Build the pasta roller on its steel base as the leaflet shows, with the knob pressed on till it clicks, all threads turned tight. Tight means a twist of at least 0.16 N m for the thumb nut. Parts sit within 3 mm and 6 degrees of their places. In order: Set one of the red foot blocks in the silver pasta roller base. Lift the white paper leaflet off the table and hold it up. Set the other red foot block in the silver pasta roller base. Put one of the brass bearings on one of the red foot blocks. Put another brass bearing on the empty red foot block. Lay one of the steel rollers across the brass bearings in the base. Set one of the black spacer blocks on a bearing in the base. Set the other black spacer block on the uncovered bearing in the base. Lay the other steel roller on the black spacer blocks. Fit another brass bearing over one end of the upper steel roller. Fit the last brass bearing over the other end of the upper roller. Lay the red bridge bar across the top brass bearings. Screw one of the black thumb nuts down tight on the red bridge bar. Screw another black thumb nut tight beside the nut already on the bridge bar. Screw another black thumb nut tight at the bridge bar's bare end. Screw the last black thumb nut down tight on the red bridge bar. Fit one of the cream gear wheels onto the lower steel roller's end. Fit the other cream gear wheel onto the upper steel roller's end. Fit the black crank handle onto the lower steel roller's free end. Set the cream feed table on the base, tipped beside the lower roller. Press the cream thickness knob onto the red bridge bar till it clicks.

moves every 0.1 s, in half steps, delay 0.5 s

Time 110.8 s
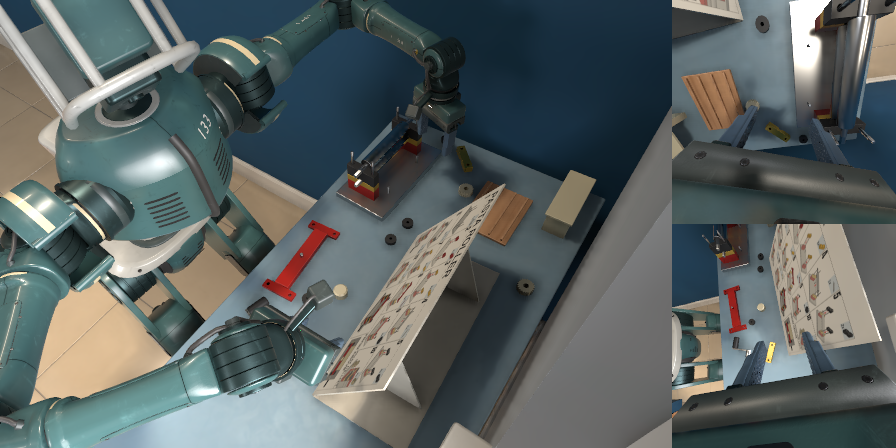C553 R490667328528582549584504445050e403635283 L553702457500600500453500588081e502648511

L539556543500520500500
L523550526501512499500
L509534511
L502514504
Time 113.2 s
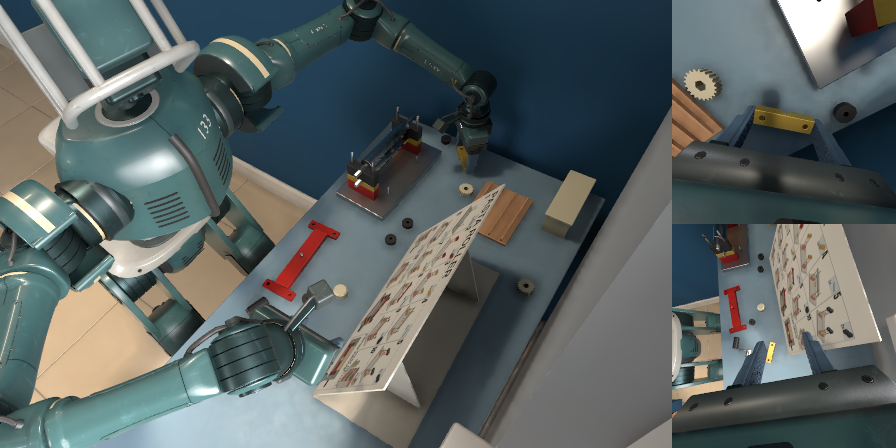C553 R490667328528582549584504445050e403635283 L571732473500600500486500599076e508651505

L482432508500482500500
L471422512500474500500
L467422513499470499500
L467428513500468500500
L470436513500466500500e467504522
Re499502499 L470438513500466500500e471510520
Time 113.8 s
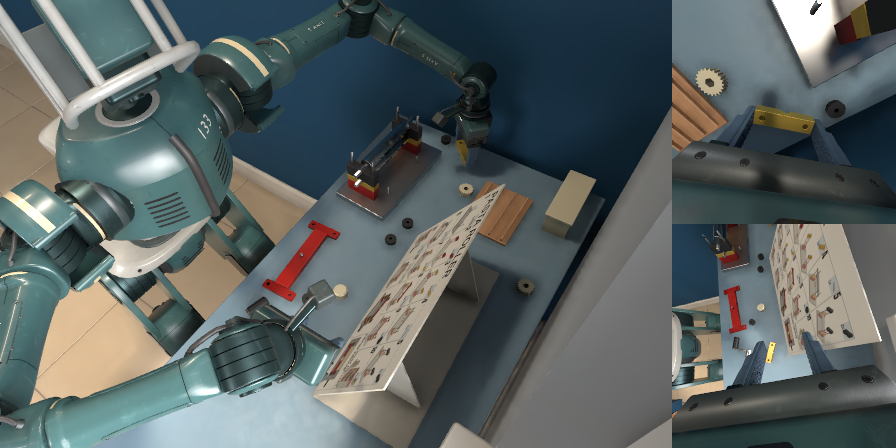C553 R490667328528582549584504445050e403635283 L568723474500600500480500598076e505649509

L465440515499468501500
L463444515499468501500
L454452518500468500500
L446456522500468500500
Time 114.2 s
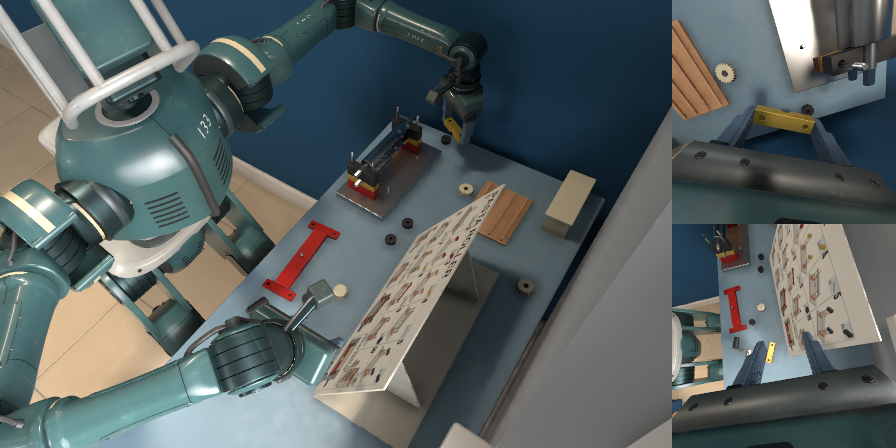C553 R490667328528582549584504445050e403636283 L561707477501600500457501590076e496649515

L435472528499470501500
L431492530499472501500e435524525
L445512523500480500500
L468522512501490501500
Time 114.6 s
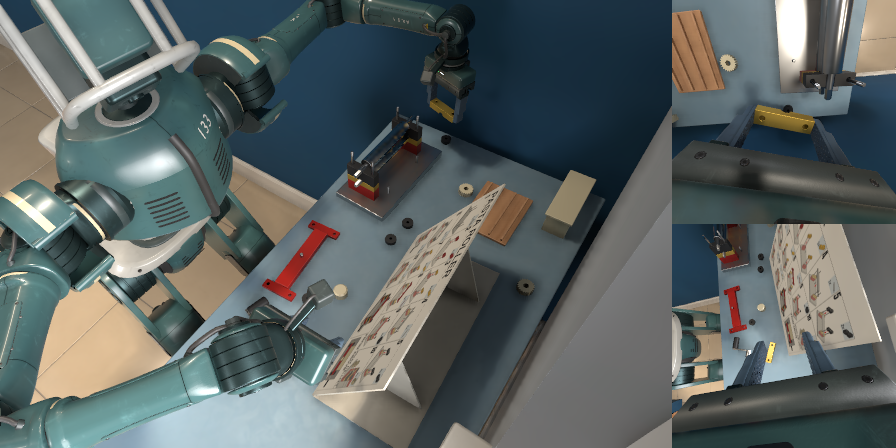C553 R490667328528582549584504445050e403636283 L551694482501600499433501575076e489651520

L488516505
L496506502499500501500
hold
hold
